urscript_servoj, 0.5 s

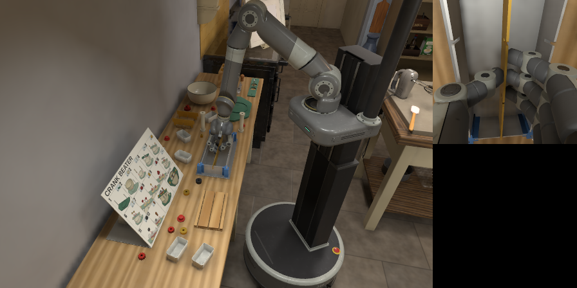R joints 38 49 2 124 5 1 -13, 417 -257 63, 11 -5 -99, 86 -49 12, 0, tips 0 -12 175, 30 9 177, 0 9 177, -30 9 177. Torso joints 930. Base. Camera 847 910 1036, -27 -75 -61, -94 33 1
servoj([0.6638, 0.8478, 0.0275, 2.1618, 0.0812, 0.0184, -0.2203])
rq_move(255)
set_thumb([0.000, -0.012, 0.175])
set_index([0.030, 0.009, 0.177])
set_middle([0.000, 0.009, 0.177])
set_ring([-0.030, 0.009, 0.177])
set_torso([0.930])
set_base([0.000, 0.000, 0.0000])

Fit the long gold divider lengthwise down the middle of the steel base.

servoj([0.6652, 0.8615, 0.0286, 2.1566, 0.0831, 0.0070, -0.2179])
rq_move(249)
set_thumb([0.000, -0.016, 0.175])
set_index([0.030, 0.013, 0.178])
set_middle([0.000, 0.013, 0.178])
set_ring([-0.030, 0.012, 0.178])
set_base([0.000, 0.000, -0.0001])
